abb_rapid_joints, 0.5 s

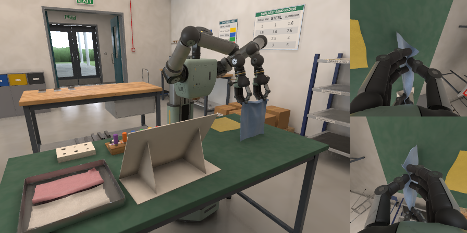R joints 133 18 -112 111 -69 18 7, 524 -51 247, 30 -1 -95, -95 10 -30, 0, tips 0 -7 143, 23 5 145, 0 11 146, -23 6 145. L joints 132 28 -113 112 -70 15 -13, 543 114 245, 30 -1 -95, 95 -11 30, 0, tips 0 6 143, 23 -3 145, 0 -11 147, -23 -4 144. Torso joints 684. Base. Camera 1223 -1125 537, -75 59 -30, 62 78 0
T_ROB_R: MoveAbsJ [133.0,17.7,-112.1,110.8,-68.8,17.7,7.3], vmax, fine, tool0;
T_ROB_R: g_MoveTo 0.0;
T_ROB_R: Set_thumb [0.0,-7.0,143.0];
T_ROB_R: Set_index [23.0,4.8,145.0];
T_ROB_R: Set_middle [0.0,10.7,146.2];
T_ROB_R: Set_ring [-23.0,6.1,145.2];
T_ROB_L: MoveAbsJ [131.7,27.6,-113.4,112.3,-70.4,15.2,-13.3], vmax, fine, tool0;
T_ROB_L: g_MoveTo 0.0;
T_ROB_L: Set_thumb [0.0,5.9,143.4];
T_ROB_L: Set_index [23.0,-2.7,144.7];
T_ROB_L: Set_middle [0.0,-11.1,147.2];
T_ROB_L: Set_ring [-23.0,-4.0,144.2];
Set_torso [684.4];
Set_base [0.0,0.0,0.0];

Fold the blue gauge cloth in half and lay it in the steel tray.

T_ROB_R: MoveAbsJ [139.4,25.9,-109.7,122.5,-70.8,18.4,7.7], vmax, fine, tool0;
T_ROB_R: g_MoveTo 0.2;
T_ROB_R: Set_thumb [0.0,-2.1,140.8];
T_ROB_R: Set_index [23.0,4.6,145.0];
T_ROB_R: Set_middle [0.0,4.7,144.2];
T_ROB_R: Set_ring [-23.0,6.2,145.0];
T_ROB_L: MoveAbsJ [137.4,23.8,-108.8,119.7,-71.0,17.8,1.7], vmax, fine, tool0;
T_ROB_L: g_MoveTo 0.4;
T_ROB_L: Set_thumb [0.0,0.5,141.0];
T_ROB_L: Set_index [23.0,-3.0,144.8];
T_ROB_L: Set_middle [0.0,-3.9,145.0];
T_ROB_L: Set_ring [-23.0,-4.1,144.2];
Set_base [0.0,-0.1,0.0];
